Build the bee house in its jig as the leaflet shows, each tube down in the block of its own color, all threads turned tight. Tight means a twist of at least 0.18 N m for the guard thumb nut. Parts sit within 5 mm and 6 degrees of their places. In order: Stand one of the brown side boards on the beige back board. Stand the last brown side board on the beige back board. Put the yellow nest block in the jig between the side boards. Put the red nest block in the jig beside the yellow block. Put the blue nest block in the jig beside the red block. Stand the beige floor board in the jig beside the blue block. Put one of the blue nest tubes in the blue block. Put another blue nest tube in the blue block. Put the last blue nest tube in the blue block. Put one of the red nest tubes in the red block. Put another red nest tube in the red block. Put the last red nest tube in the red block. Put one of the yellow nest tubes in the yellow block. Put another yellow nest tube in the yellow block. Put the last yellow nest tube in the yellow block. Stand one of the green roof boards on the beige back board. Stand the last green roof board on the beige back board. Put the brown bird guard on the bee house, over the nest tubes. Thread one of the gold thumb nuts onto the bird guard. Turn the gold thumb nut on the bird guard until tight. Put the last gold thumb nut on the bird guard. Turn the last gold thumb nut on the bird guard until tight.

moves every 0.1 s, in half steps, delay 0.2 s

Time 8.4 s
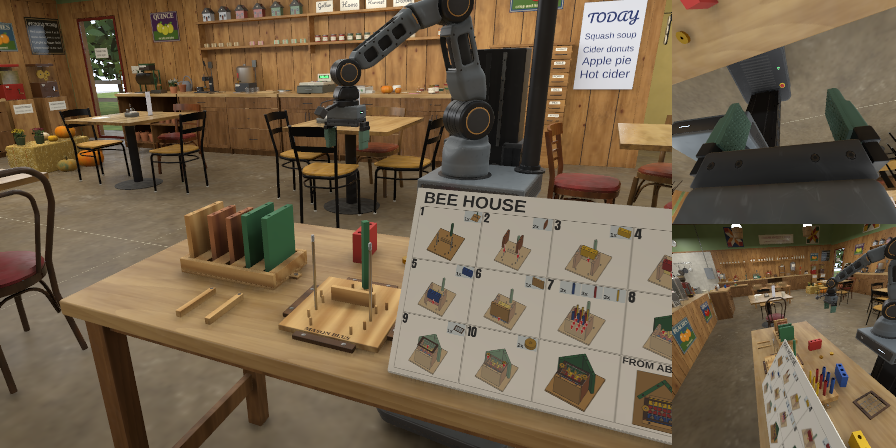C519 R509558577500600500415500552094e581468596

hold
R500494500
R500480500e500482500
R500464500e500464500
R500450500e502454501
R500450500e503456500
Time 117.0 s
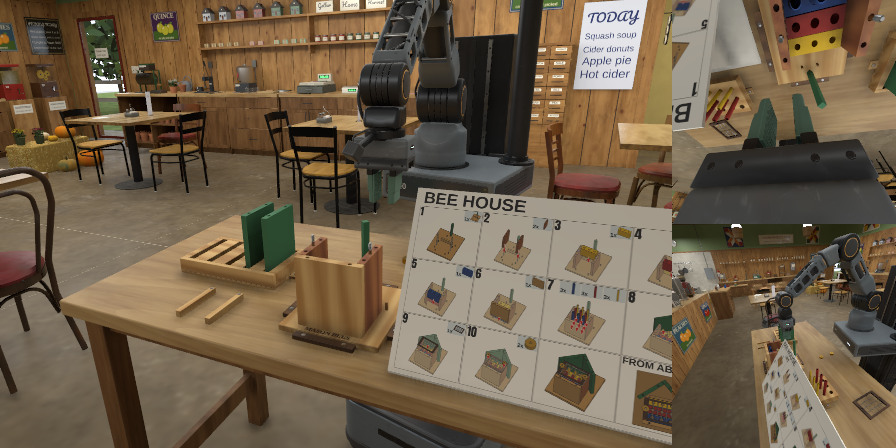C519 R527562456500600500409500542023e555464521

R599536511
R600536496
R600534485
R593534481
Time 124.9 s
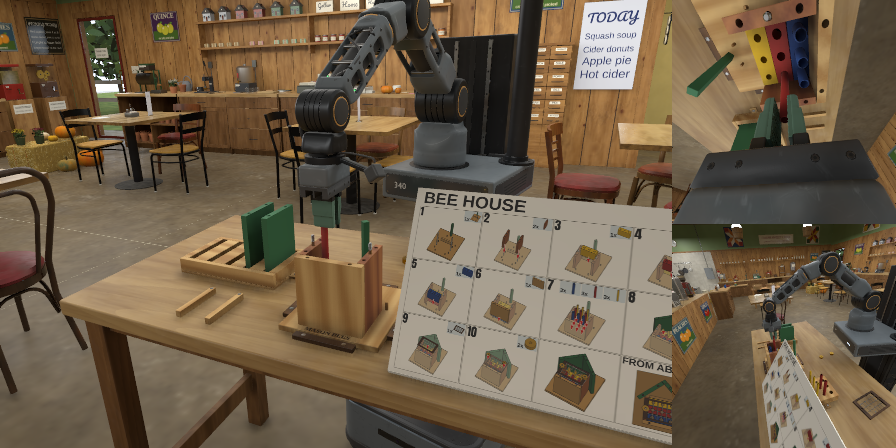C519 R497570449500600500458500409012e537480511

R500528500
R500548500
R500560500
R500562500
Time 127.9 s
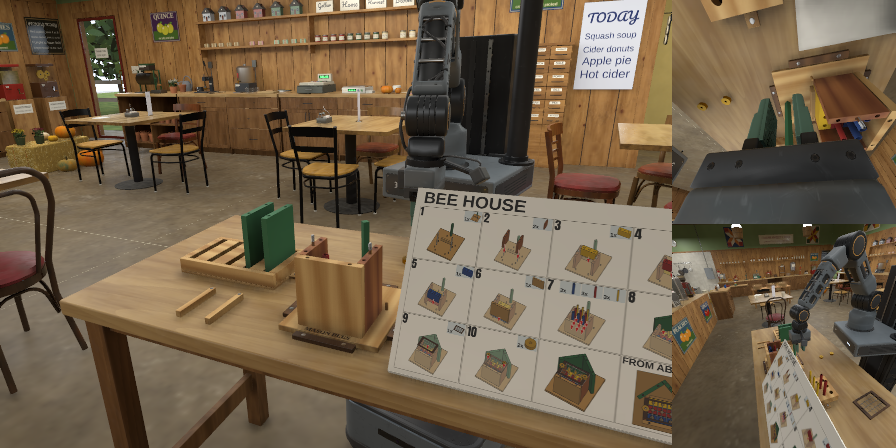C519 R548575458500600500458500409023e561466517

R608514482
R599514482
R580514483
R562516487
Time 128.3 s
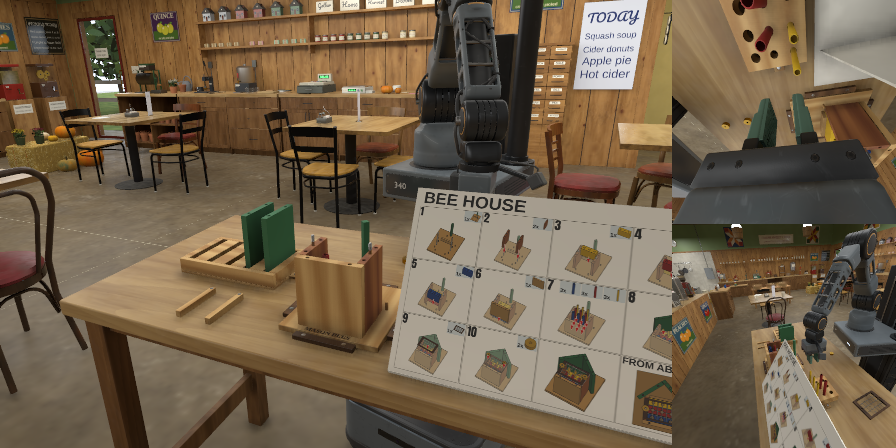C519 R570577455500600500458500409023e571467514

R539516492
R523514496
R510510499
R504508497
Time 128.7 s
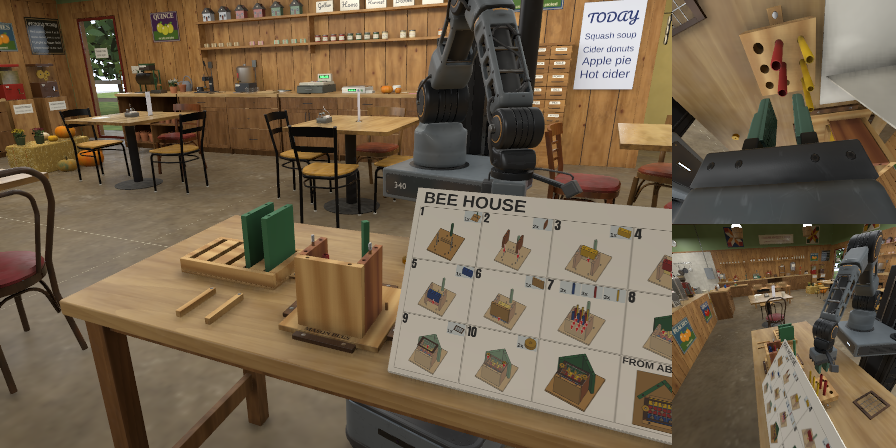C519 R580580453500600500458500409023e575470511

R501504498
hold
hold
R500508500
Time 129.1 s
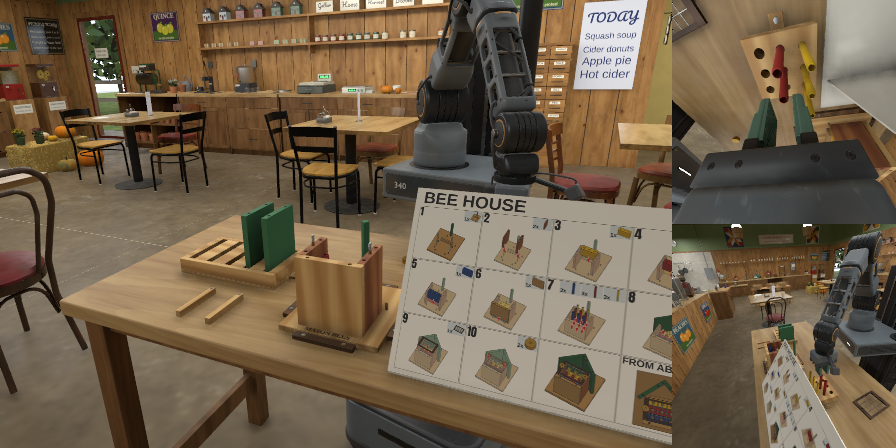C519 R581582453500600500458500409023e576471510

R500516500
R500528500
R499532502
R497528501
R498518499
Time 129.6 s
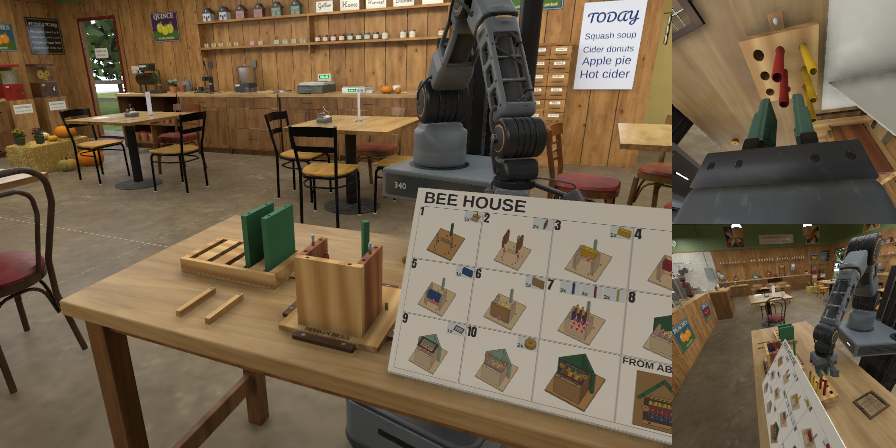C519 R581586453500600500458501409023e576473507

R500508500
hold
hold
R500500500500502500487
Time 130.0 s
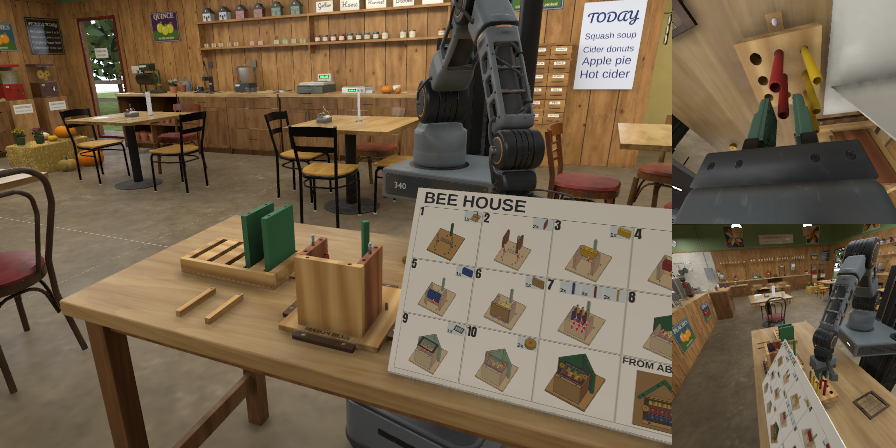C519 R580589453500600500458500409023e576475506

hold
hold
hold
hold
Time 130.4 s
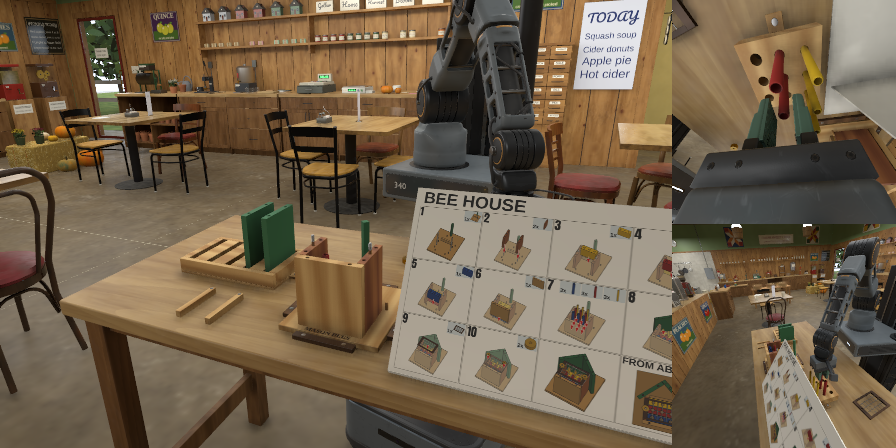C519 R581589453500600500457500409023e576475506

hold
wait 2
R500488500
R500474500
R500458500
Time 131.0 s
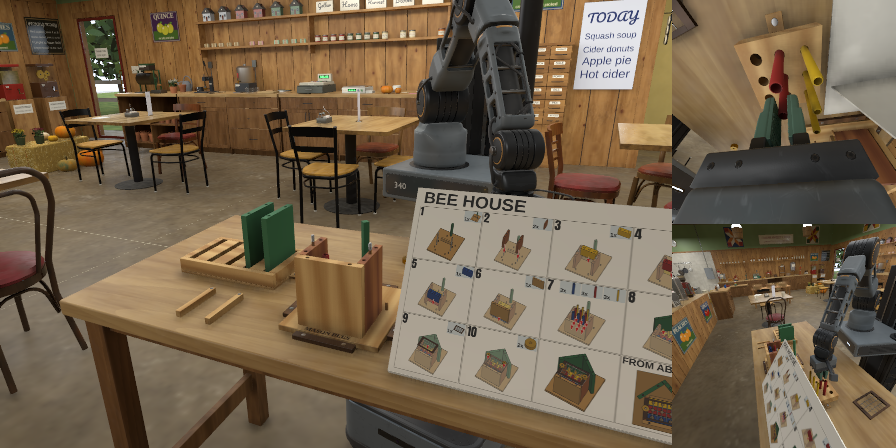C519 R581589453500600500457501409012e576474506

R497450501
R490446501
R476446505
R449446509
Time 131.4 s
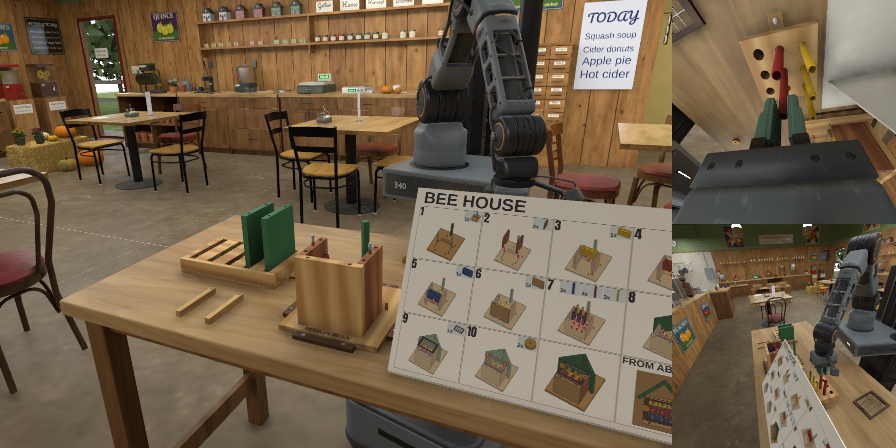C519 R580580453500600500457500409012e575469512

R422448512
R405452514
R400456515
R396458513
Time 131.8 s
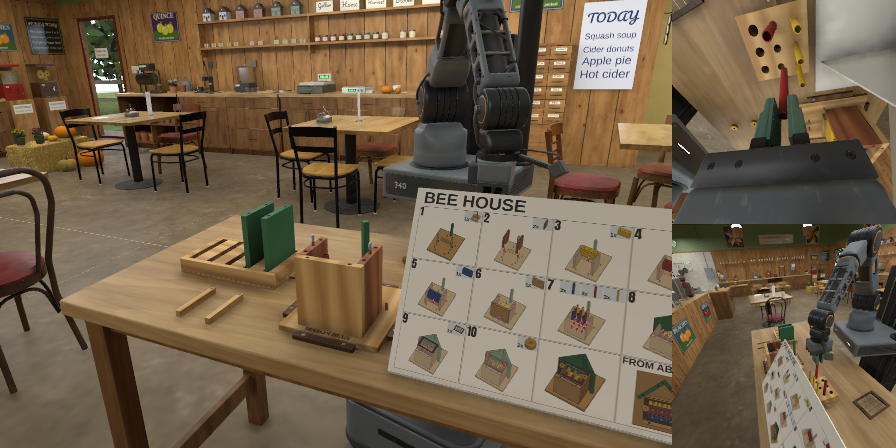C519 R568569455501600500457500410012e569463519

R398458507
R397458500
R398458494
R398460487
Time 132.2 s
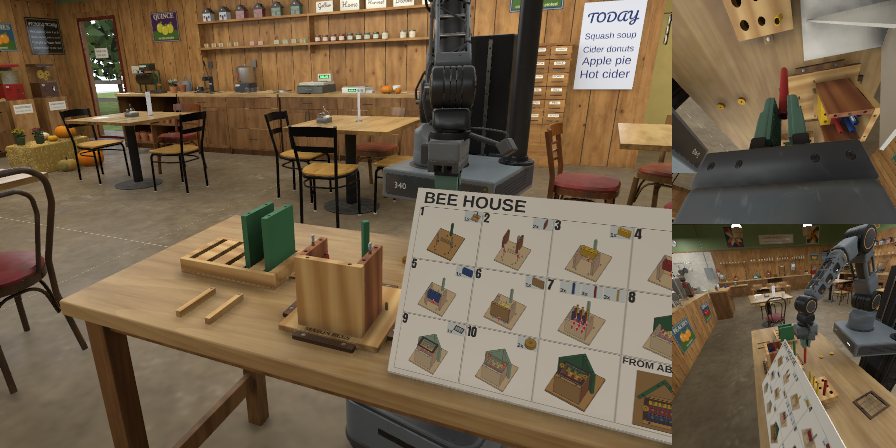C519 R550561457501600500458500409012e563461523

R397460479
R399464471
R401470468
R406492468
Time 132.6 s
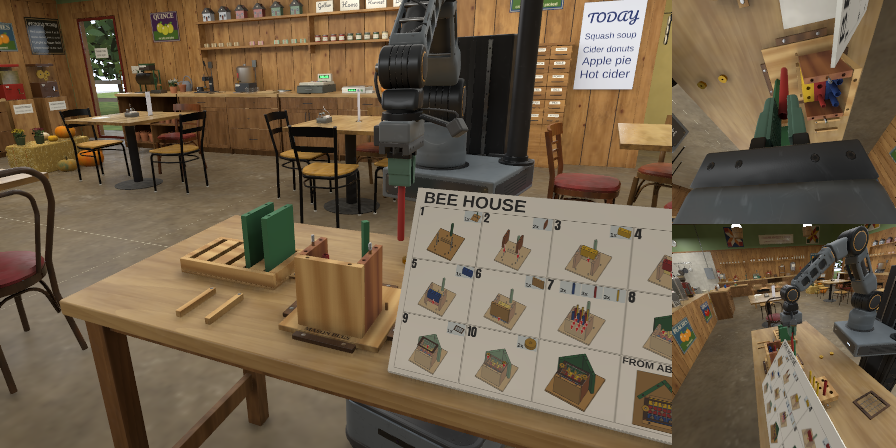C519 R526551454501600500458501409012e553464522

R416520470
R437552477
R460570485
R479566493
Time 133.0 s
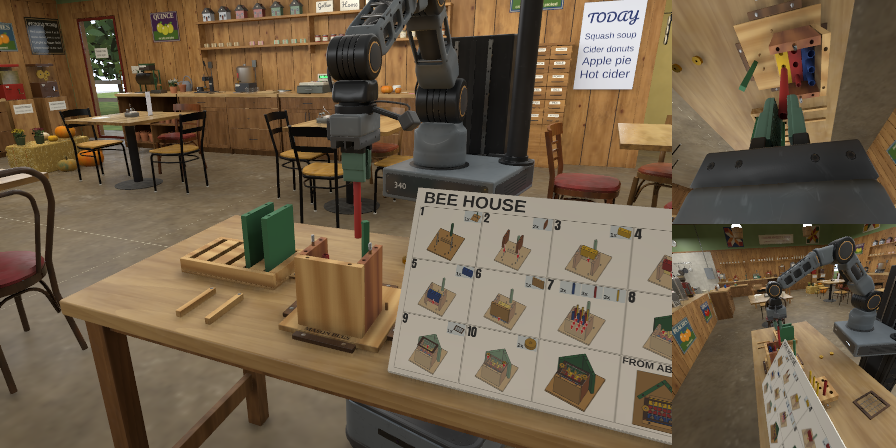C519 R507552448501600501458501409012e544472515

R493552496
R498536499
R500524500
R500514500
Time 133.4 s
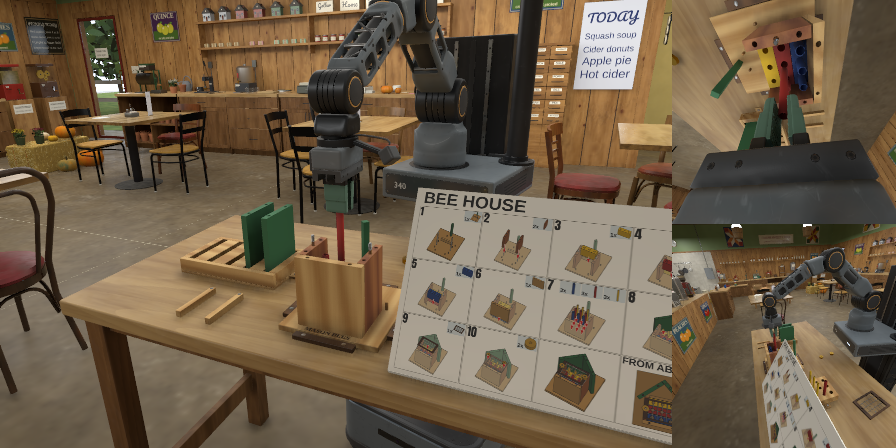C519 R503563446501600501458501409012e541477512

R502508501
hold
R500500500
R500500500500498500500
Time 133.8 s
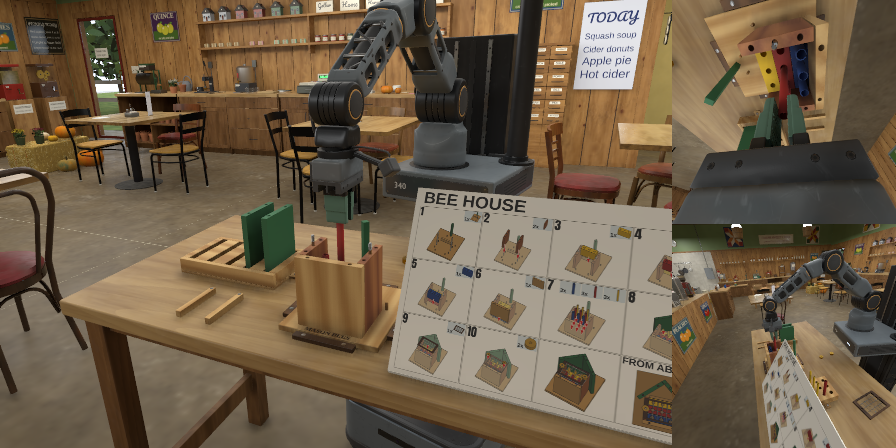C519 R503567446500600500458501409012e541479511

hold
R500500500
hold
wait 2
R500502500
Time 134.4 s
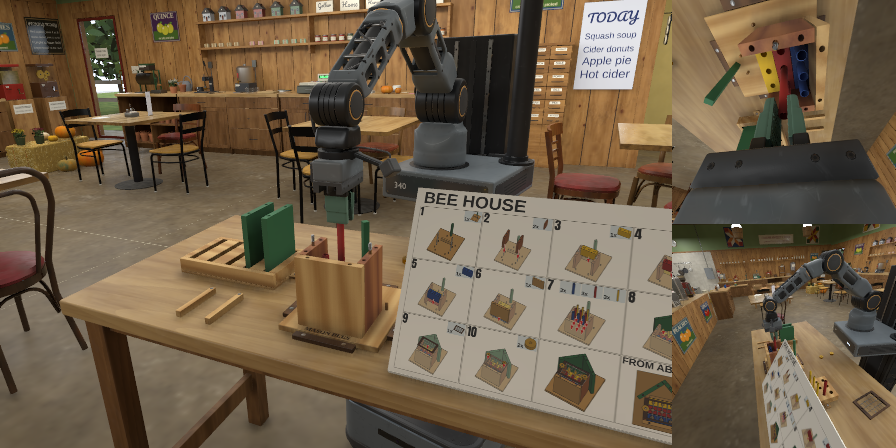C519 R503567446500600500458500409012e541479511

R500506500
R500510500
R500510500
R500508500
R500508500
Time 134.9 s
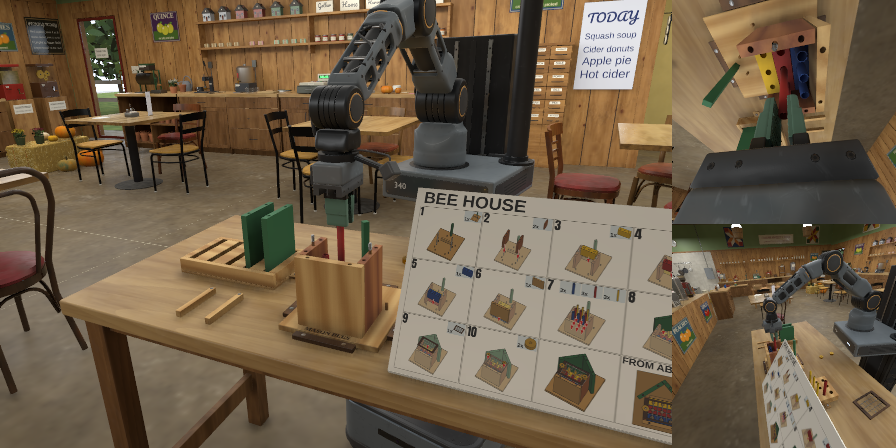C519 R503569446500600500458500409012e540479510

hold
hold
hold
R500512500
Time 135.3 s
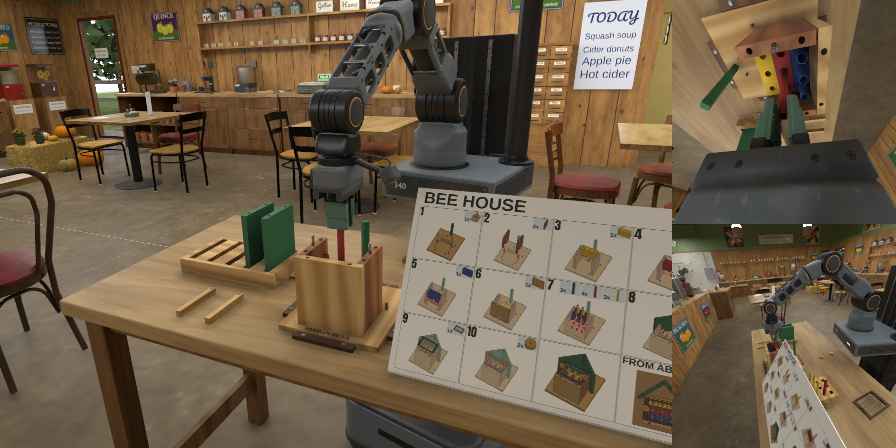C519 R503570446500600500458500409012e540480510

R500528500
R500550500
R500560500
R500560500
R500550500
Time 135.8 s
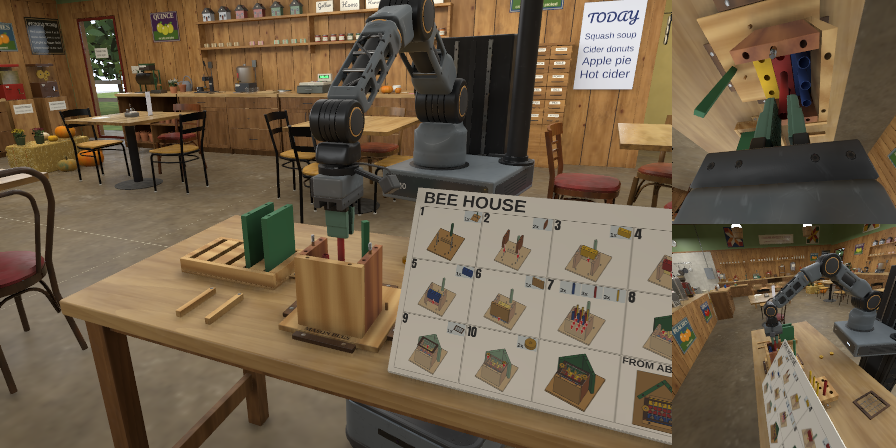C519 R503577446500600500458501409012e539484507

R500536500
R500524500498500499505
R500512500
hold
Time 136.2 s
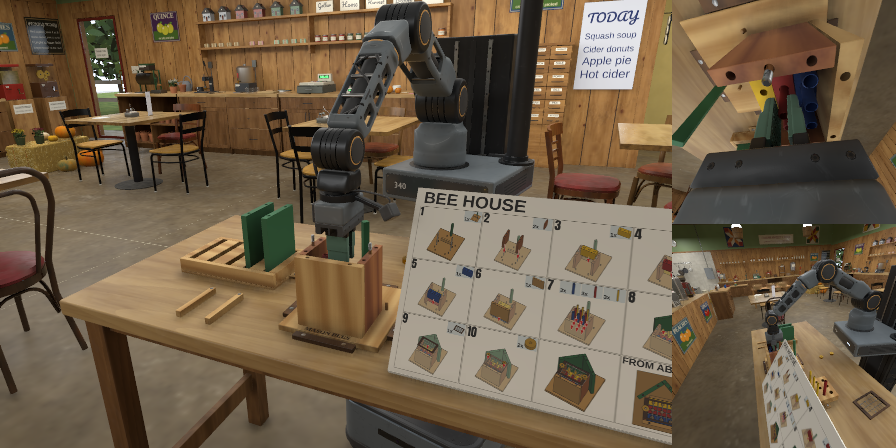C519 R503586446500600501458501409012e537488505

hold
hold
hold
R500486500
R500472500
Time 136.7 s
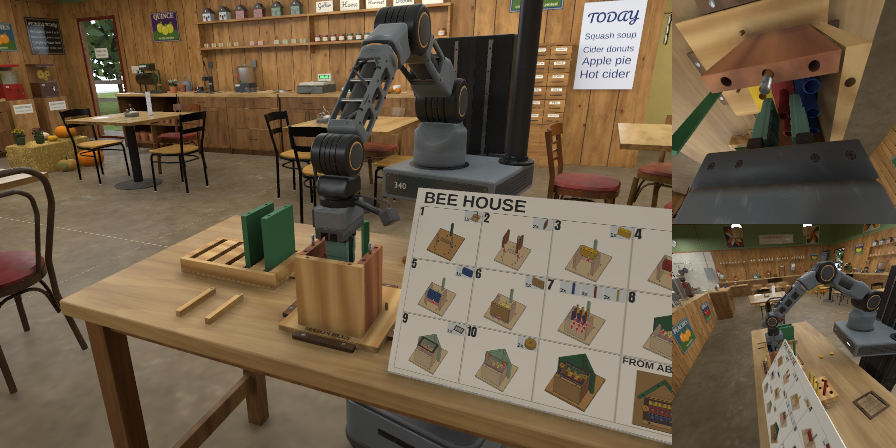C519 R503587446501600500458500409017e537488505

R500458500
R503450502500500500506
R519446511
R540446522
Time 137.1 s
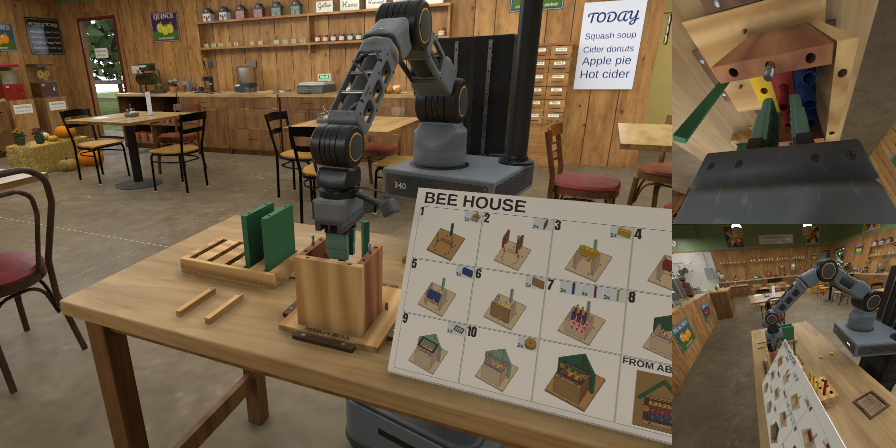C519 R503582446501600500458500409017e538486506

R566460534
R585478545
R595494551
R598504550
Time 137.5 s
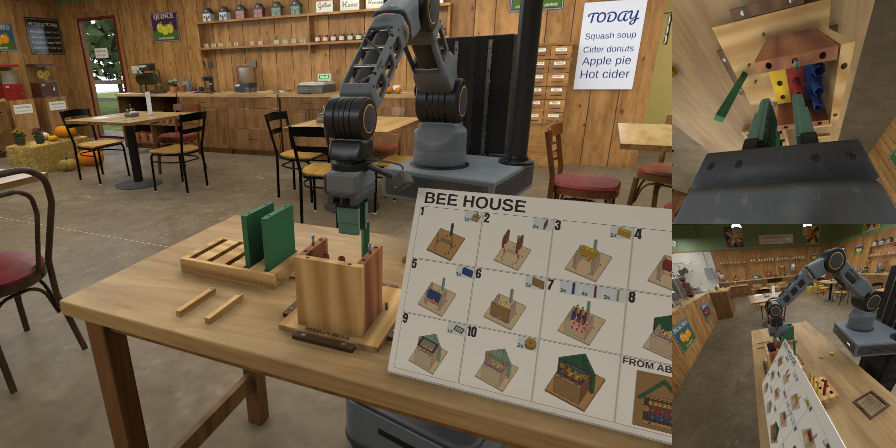C519 R513572451501600499458500409023e546473514

R600508542
R605510533
R607510521
R608510507
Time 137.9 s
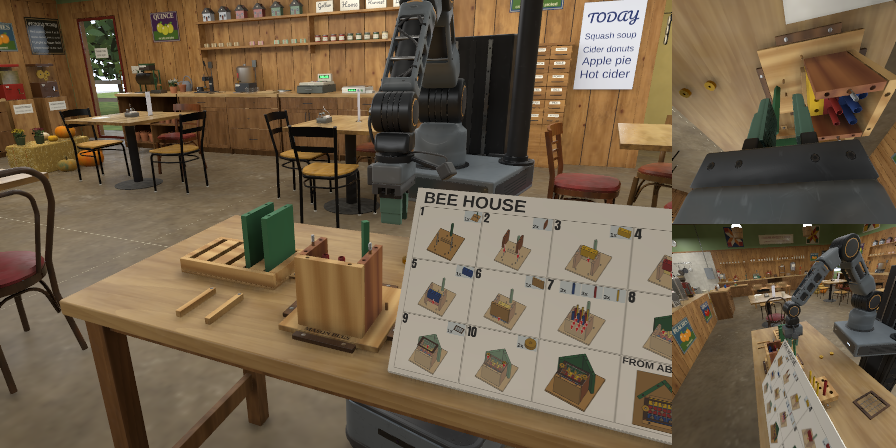C519 R534573461500600499458500409023e556465519

R607510493
R606510481
R604512469
R601512462500500500500
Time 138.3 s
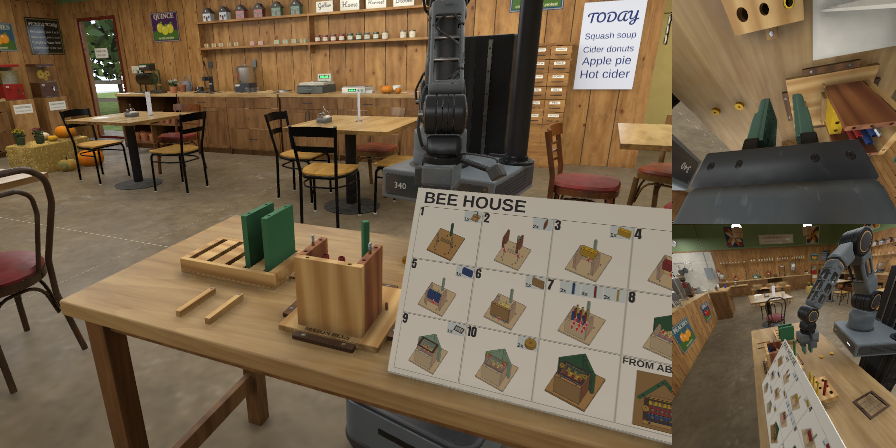C519 R554575462500600500458500409023e563464519

R595512461
R588512462
R569514470
R551516478
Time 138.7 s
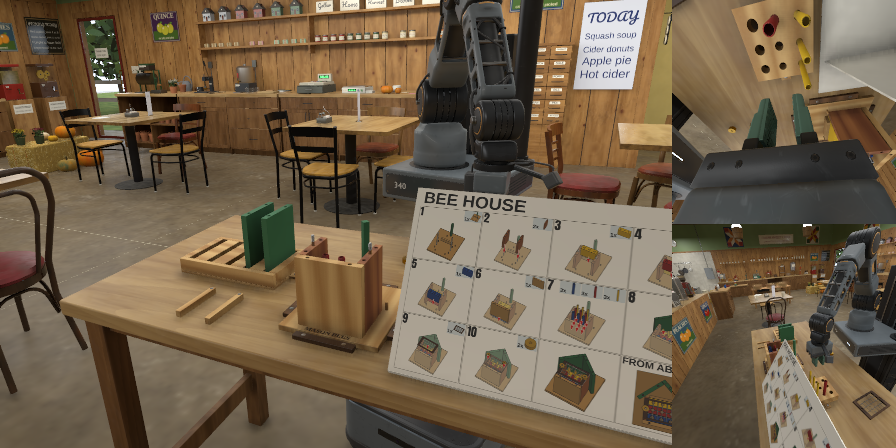C519 R577577454500600500458500409023e575468513

R531514485
R518512492
R509510496
R504508497
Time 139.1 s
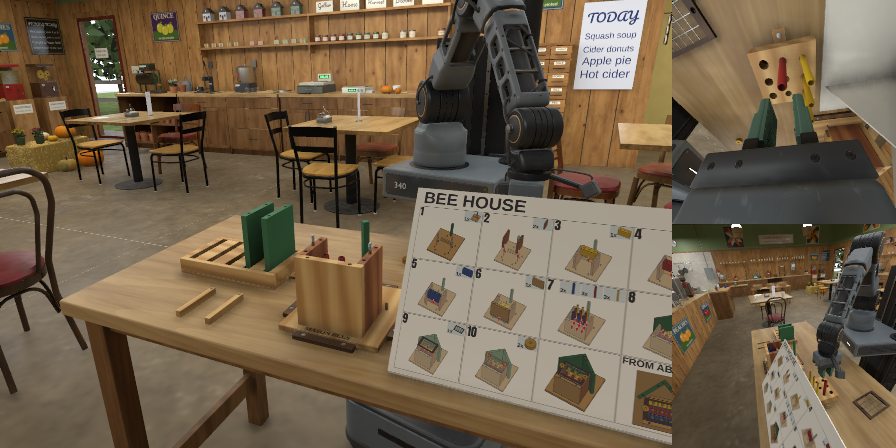C519 R587580450500600500458500409023e579472509

hold
hold
hold
R499508502500502500500
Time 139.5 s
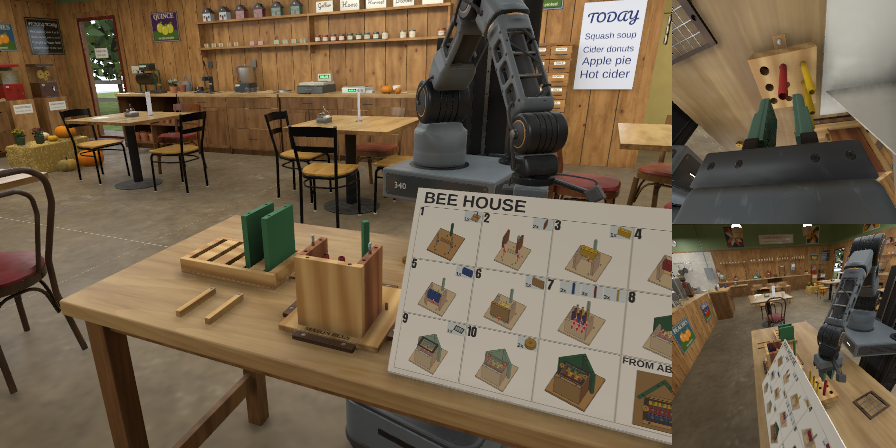C519 R587582449500600500458500409023e579472509

R499516502
R500528500
R500532500
R500528500
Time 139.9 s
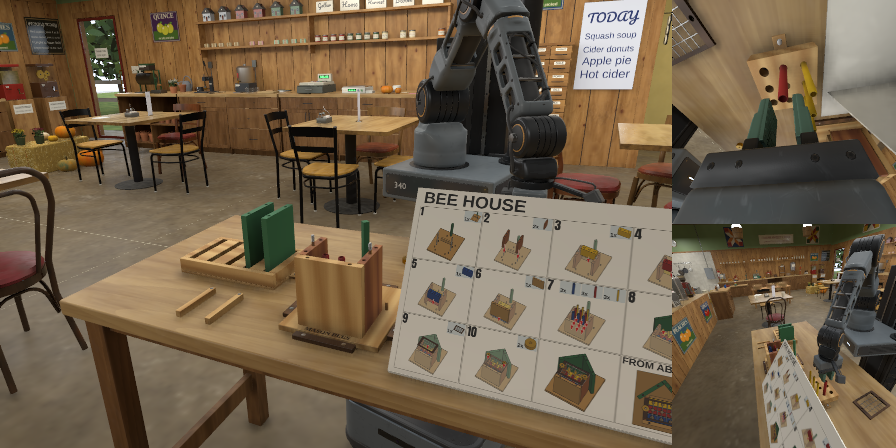C519 R587585450500600500457500410023e579474507

R500518500
R500508500
hold
hold
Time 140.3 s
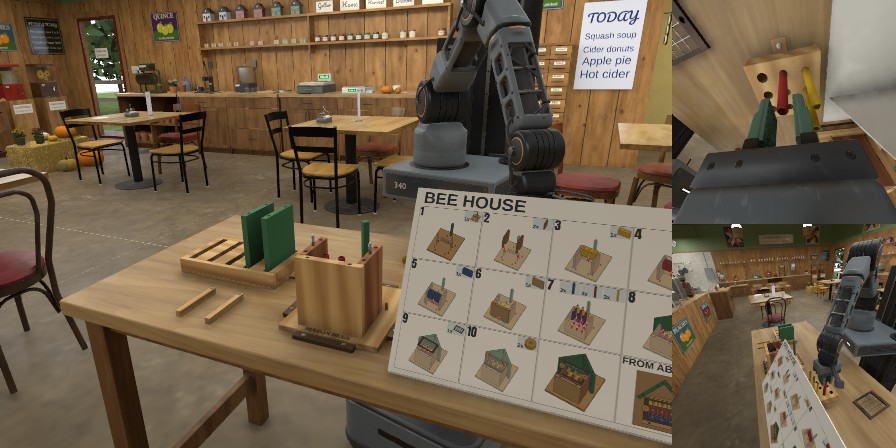C519 R587589449500600500457500410023e580476505

R500500500500500500487
hold
hold
hold
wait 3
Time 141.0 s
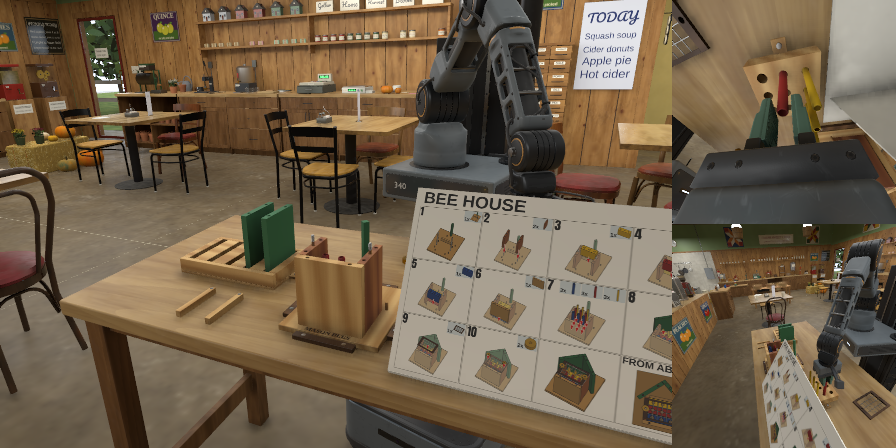C519 R587589449500600500457500410013e580477505

hold
R500486500
R500470500
R499456502
R499448502
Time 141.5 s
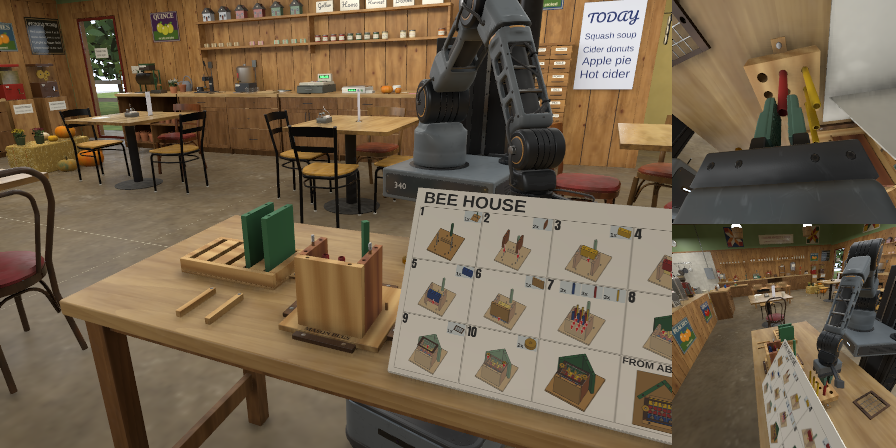C519 R587586449500600500457500410012e579475506

R496436500
R490426501
R472414505
R451410510
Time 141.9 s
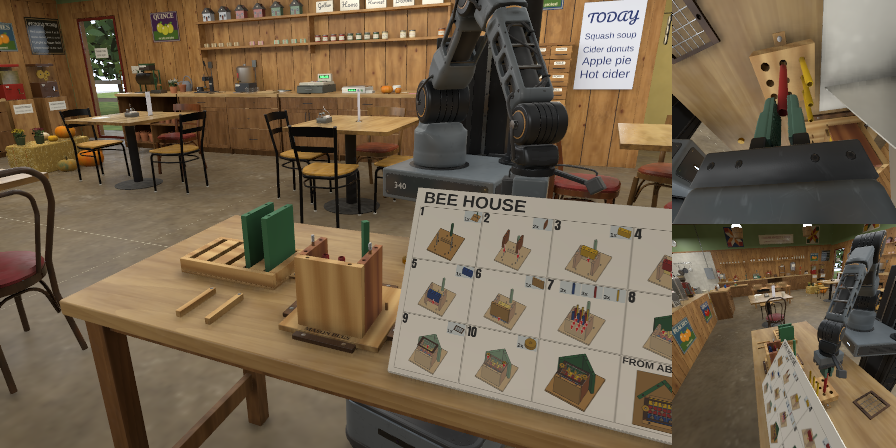C519 R587573450500600500457500409012e578468513

R428418510
R412434515
R400448515
R396456513
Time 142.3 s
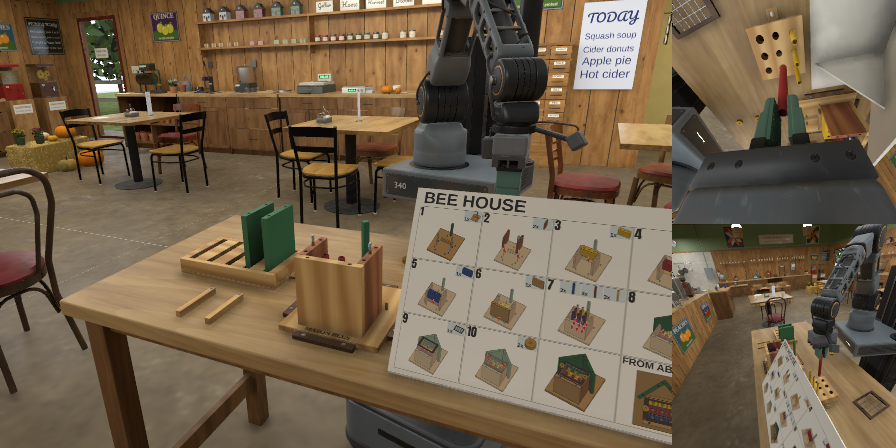C519 R576558452501600500457500409012e574462521

R393460507
R392462502
R391460494
R393460486
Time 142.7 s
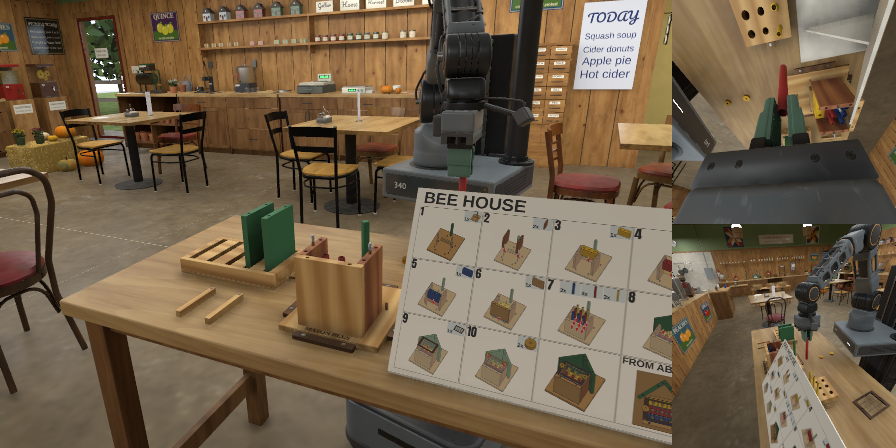C519 R551548454501600500457500409012e564459527

R395462478
R396466472
R397482468
R401504468
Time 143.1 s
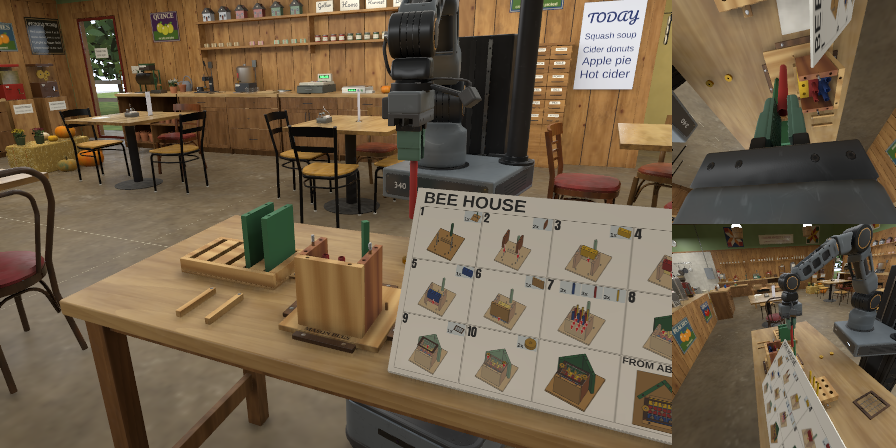C519 R532541451501600500458500409012e559460526

R418542471
R439574478
R462594486
R482594492
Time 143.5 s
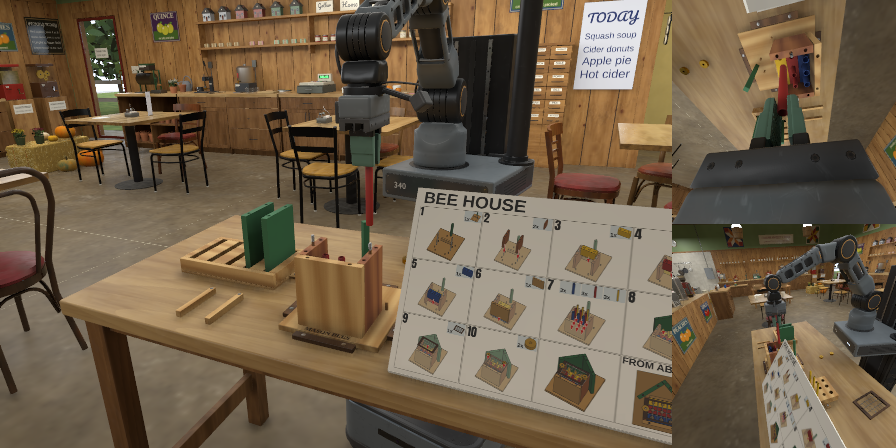C519 R512547445501600500458501409012e547470516

R493580496
R498560499
R500538500
R502526501
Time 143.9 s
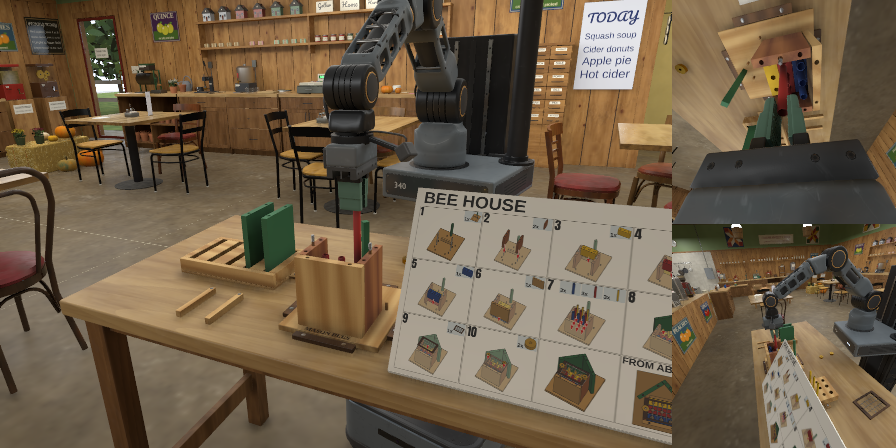C519 R509563443500600500458500409012e544477511

R500514500
R500508500
hold
hold
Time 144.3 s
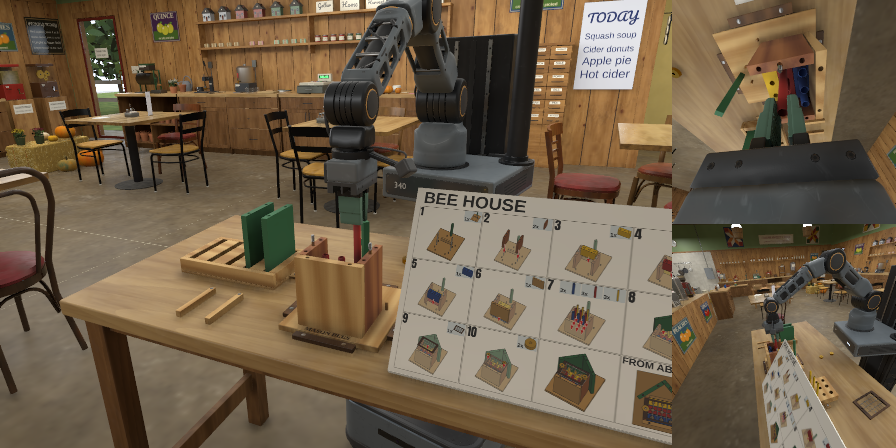C519 R509567443500600500458500409012e543478510

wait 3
R500502500
R500506500500498500500
R502508501
R502510501
R500510500
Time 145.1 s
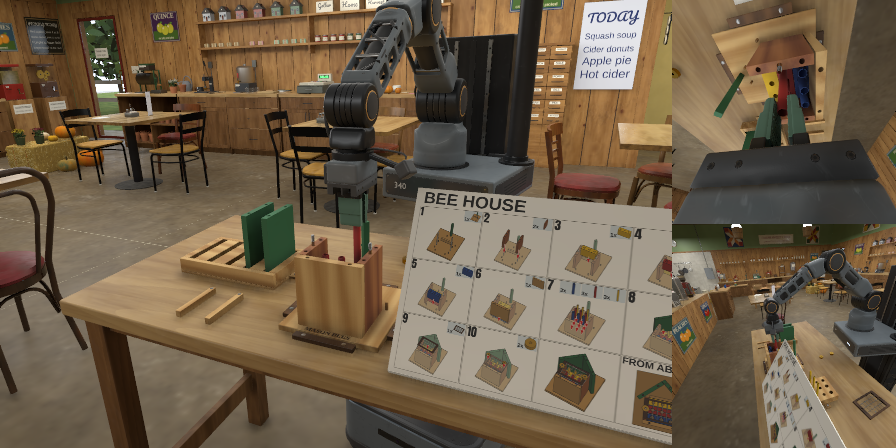C519 R509568443500600500458500409012e543479509

R500510500
hold
R500502500
hold
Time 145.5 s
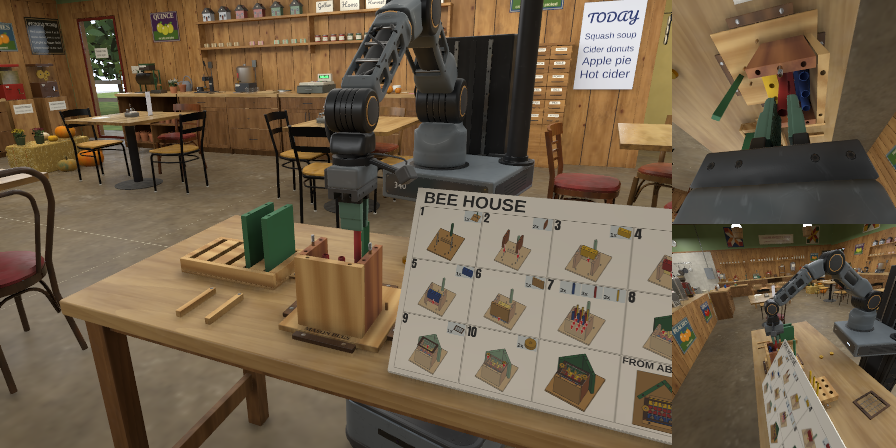C519 R509570443500600500458500409012e543479509

hold
R500512500
R500528500
R500548500
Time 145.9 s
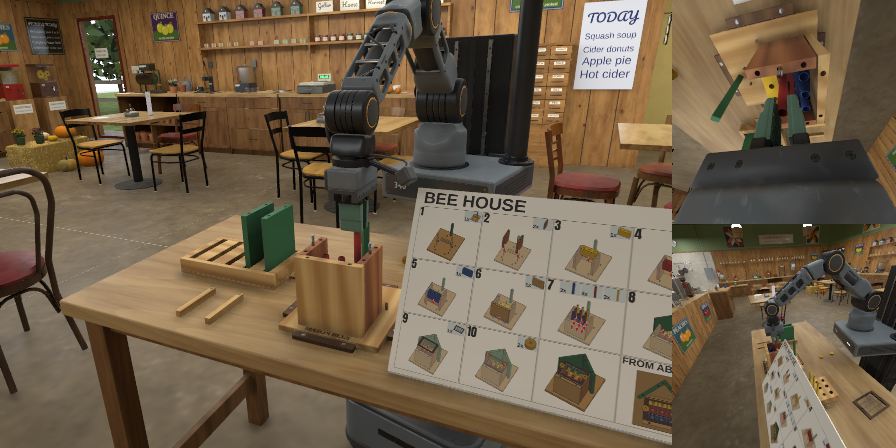C519 R509571443500600500458500409012e543480509

R500562500
R500560500
R500552500
R500536500
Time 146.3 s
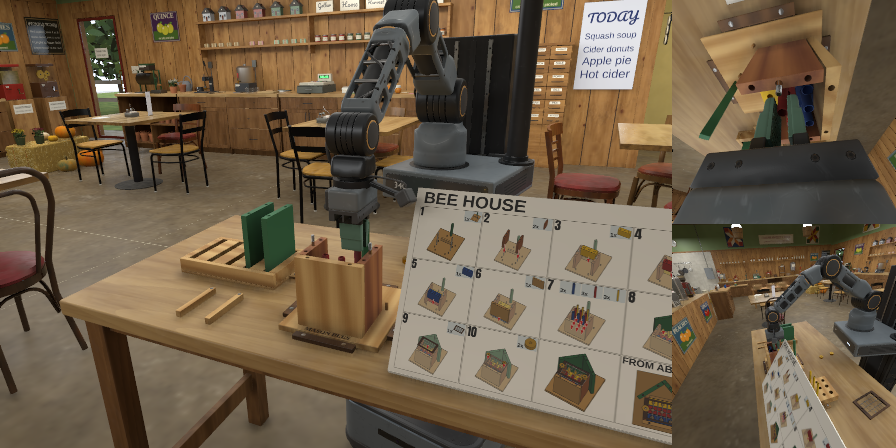C519 R509582443500600500458500409012e541485505

R500524500500500500505
hold
R500502500
hold
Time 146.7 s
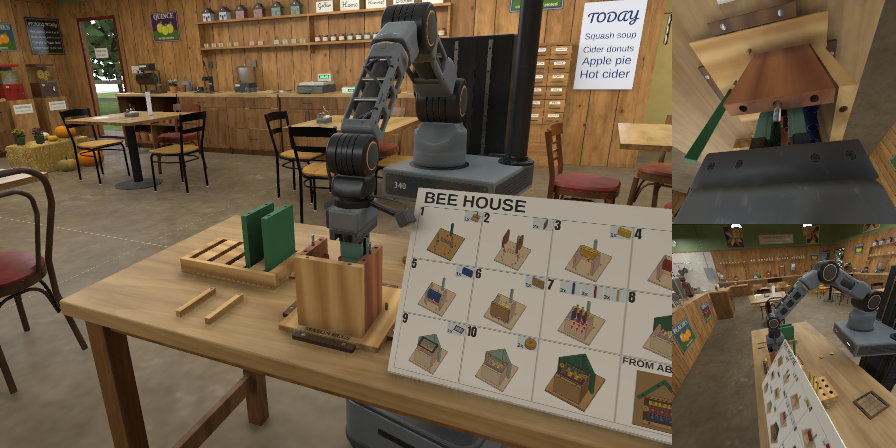C519 R509587443500600500458500409012e540488503

hold
hold
hold
hold
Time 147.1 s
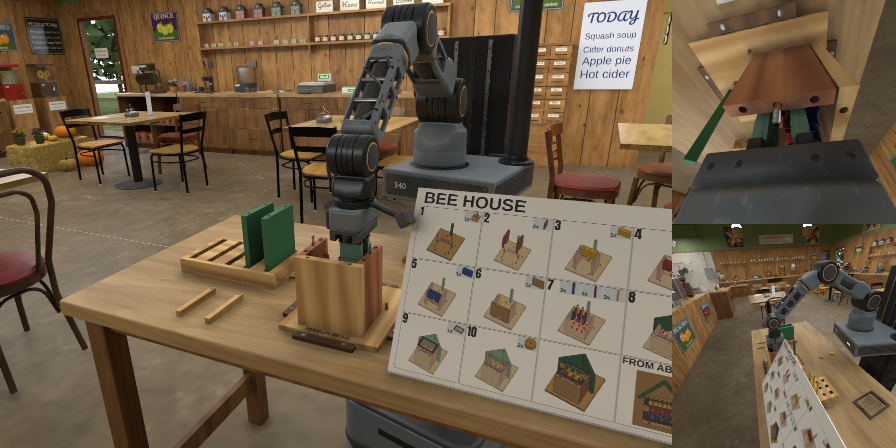C519 R509587443500600500458500409017e540488503

hold
R500486500
R500470500
R500454500
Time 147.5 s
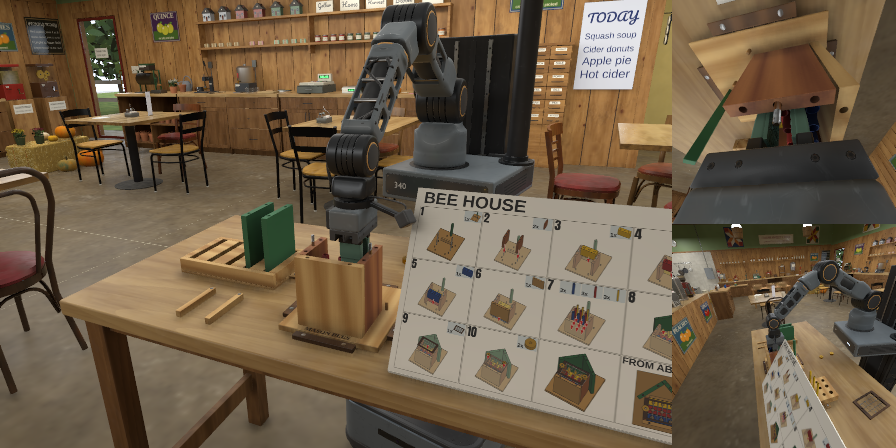C519 R509587443500600500458500409017e540487504

R503444504500500500503
R511428509
R525420521
R549434539
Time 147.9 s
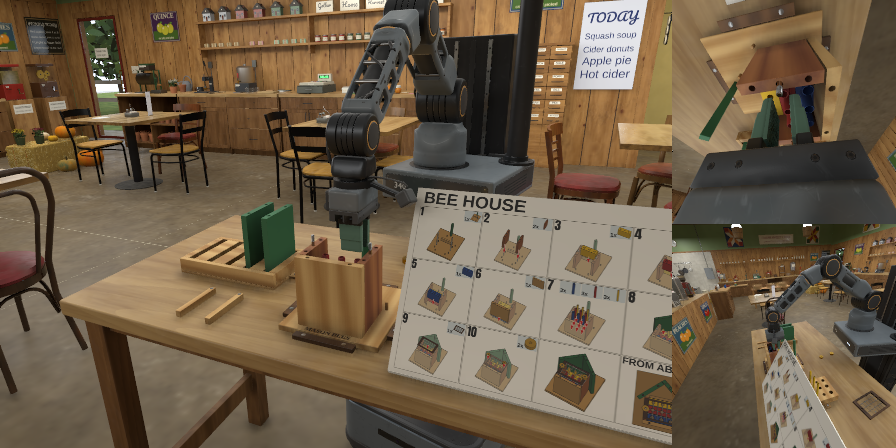C519 R509577444500600500458500409017e542483506

R572462556
R589494563
R595514560
R602526543
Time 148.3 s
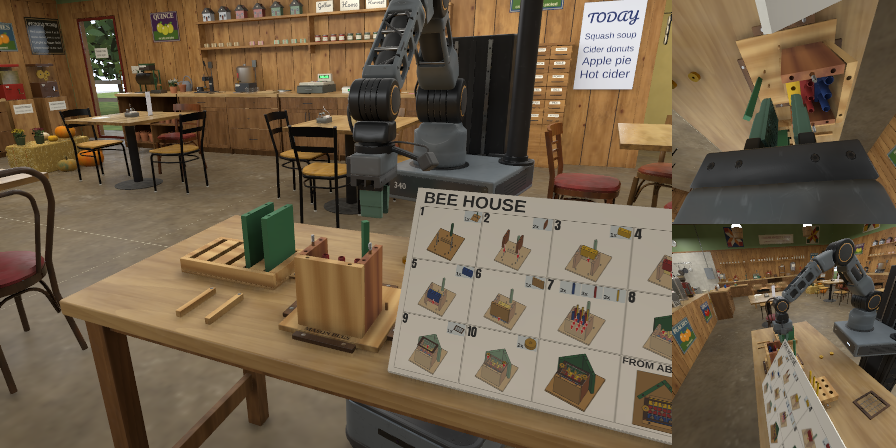C519 R523566454500600499458499409020e551468517

R608528523
R611530498
R608528475
R600528460
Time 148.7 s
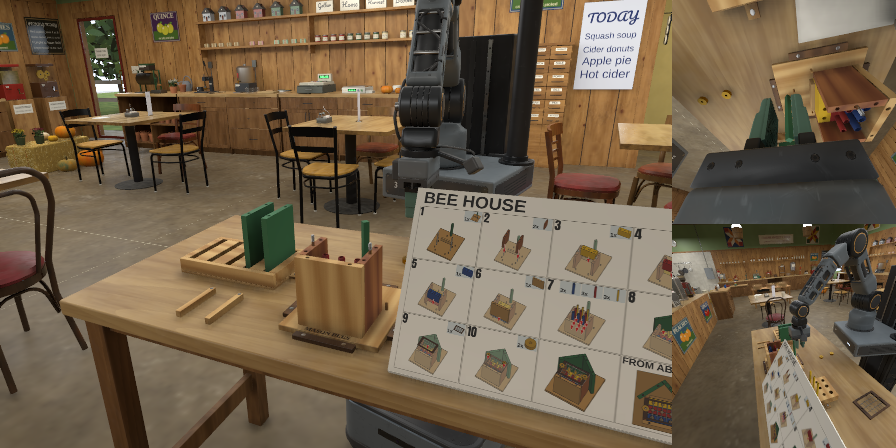C519 R546572459500600500458500409020e560464519

R592526453
R575524459
R557524468
R535520478
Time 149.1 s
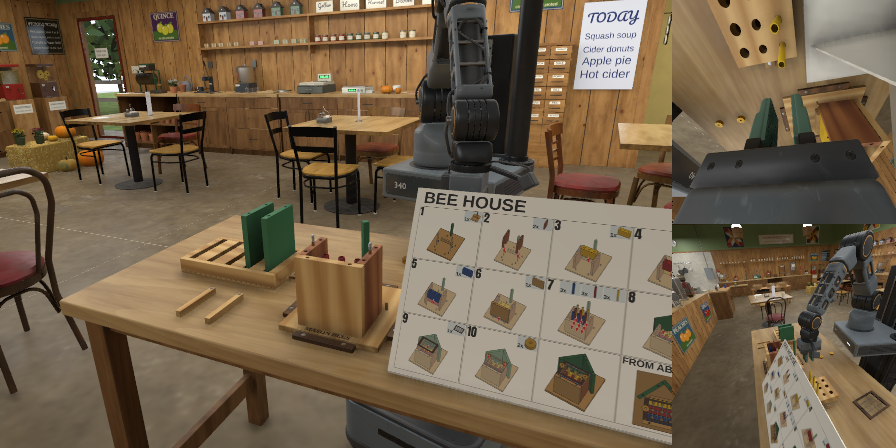C519 R565577451500600500458500409020e568469512

R520518488
R507512495
R504508497
R501504498
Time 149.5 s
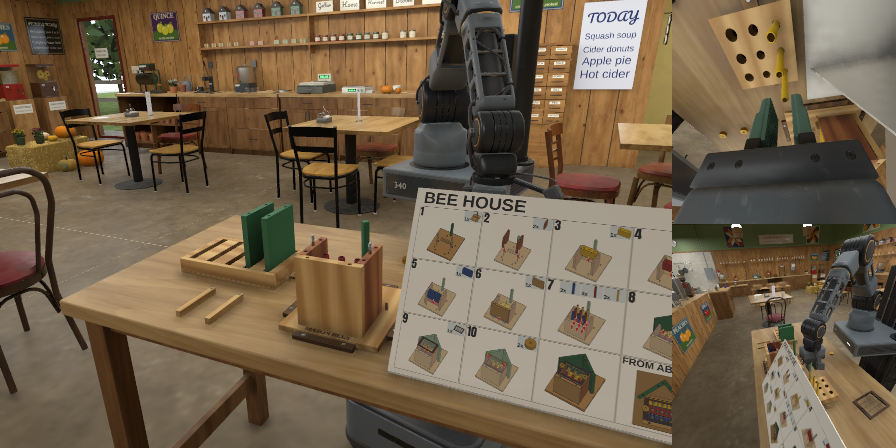C519 R570581448500600500458500409020e571472508

hold
hold
R498508499
R498518499500502500500
R500528500
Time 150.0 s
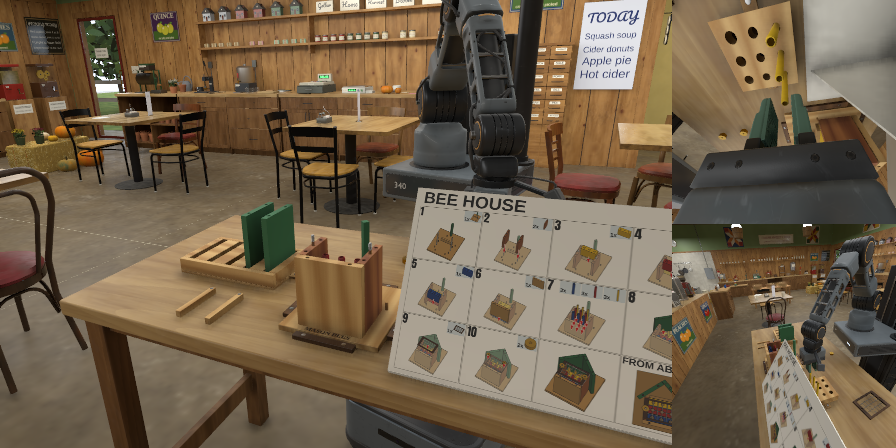C519 R570582448500600500458500409020e571473507

R500532500
R499528502
R500518500
hold
